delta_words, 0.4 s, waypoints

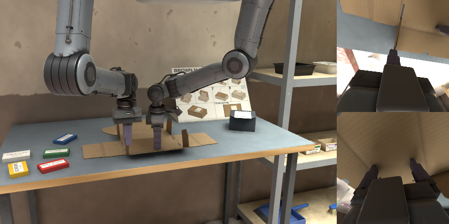R -45 452 1196, -1 100 0, -5 0 100, 91. L -144 387 1029, 0 100 -1, 95 0 30, 0. Base. Camera 467, 0 26 97, 100 0 0

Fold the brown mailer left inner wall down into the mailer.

R right 7 down 15 near 5 tipaway 0 open 1 L left 15 up 17 away 49 tipaway 1 B500500500
